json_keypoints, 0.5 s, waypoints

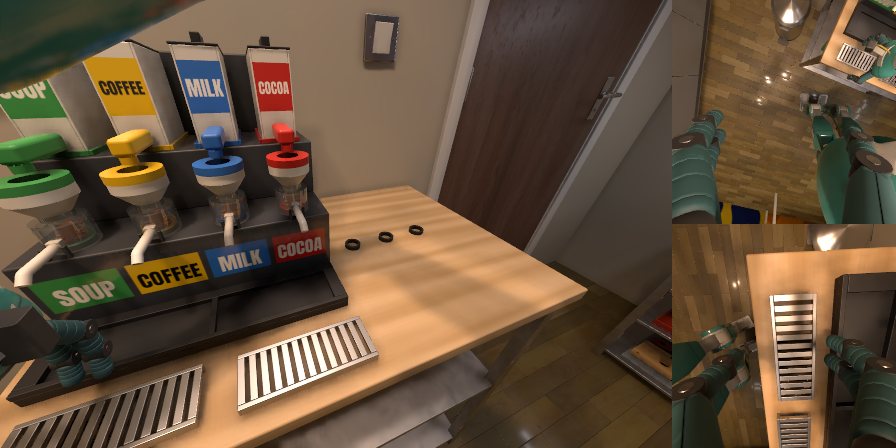R 369 86 48, 3 7 -100, 95 -30 1, 91, tips 0 -55 146, 12 54 147, -12 54 147. L 265 339 361, 0 0 -100, 0 -100 0, 126, tips 0 75 145, 12 -74 147, -12 -74 147. Base. Head -38 31. Camera 179 -55 286, 67 -52 -52, -61 -79 0
{"right": {"points": [365.2, 78.0, 167.4, 316.2, 102.7, 47.1, 422.4, 69.5, 48.5], "thumb": [0.0, -54.7, 145.7], "index": [11.5, 53.7, 146.7], "middle": [-11.5, 53.5, 146.8]}, "left": {"points": [265.3, 339.0, 481.2, 265.4, 265.8, 361.3, 265.4, 411.9, 361.1], "thumb": [0.0, 75.1, 145.4], "index": [11.5, -74.0, 146.6], "middle": [-11.5, -74.0, 146.6]}, "base": [0.0, 0.0, 0.000], "head": [-0.661, 0.547]}

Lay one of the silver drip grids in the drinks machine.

{"right": {"points": [363.9, 79.6, 135.6, 313.1, 104.5, 15.2, 423.2, 71.1, 16.8], "thumb": [0.0, -56.2, 145.6], "index": [11.5, 55.3, 146.5], "middle": [-11.5, 55.2, 146.6]}, "left": {"points": [264.9, 339.0, 482.2, 264.9, 265.9, 362.2, 264.9, 412.0, 362.2]}, "base": [-0.1, 0.0, 0.000]}
